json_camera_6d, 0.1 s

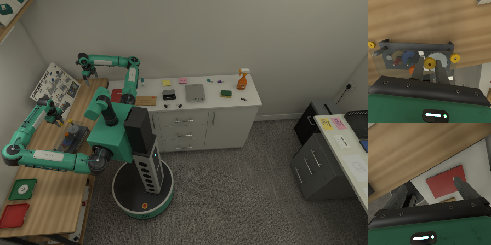R -746 -344 1779, 0 61 79, 28 -76 59, 110. L -869 11 1537, 1 61 79, 33 -75 57, 26. Base. Camera 1406, 0 -61 -79
{"right": {"position": [-0.746, -0.344, 1.779], "rotation": [-0.961, -0.218, 0.168, 0.276, -0.760, 0.589], "gripper": 0.110}, "left": {"position": [-0.869, 0.011, 1.537], "rotation": [-0.942, -0.261, 0.209, 0.335, -0.748, 0.574], "gripper": 0.026}, "base": [0.000, 0.000, 0.000]}

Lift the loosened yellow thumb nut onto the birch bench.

{"right": {"position": [-0.745, -0.344, 1.780], "rotation": [-0.961, -0.218, 0.168, 0.276, -0.759, 0.590], "gripper": 0.110}, "left": {"position": [-0.916, -0.006, 1.560], "rotation": [-0.711, -0.556, 0.430, 0.703, -0.562, 0.435], "gripper": 0.000}, "base": [0.000, 0.000, 0.000]}
